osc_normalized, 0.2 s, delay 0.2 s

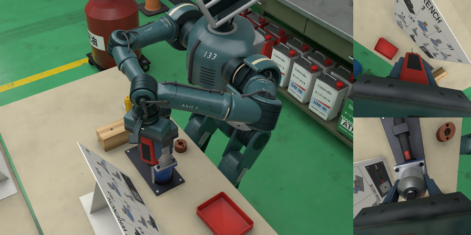R 367 139 134, 0 -1 -100, -100 2 0, 58. L 488 300 372, -3 -1 -100, 49 -87 0, 42. Base. Camera 807 954 1163, -39 -62 -68, -85 53 -1

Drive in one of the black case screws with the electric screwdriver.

[0.000, 0.000, 0.000, 0.000, 0.000, 0.000, -0.45, 0.000, 0.000, 0.000, 0.000, 0.000, 0.000, 0.51, 0.000, 0.000, 0.000]
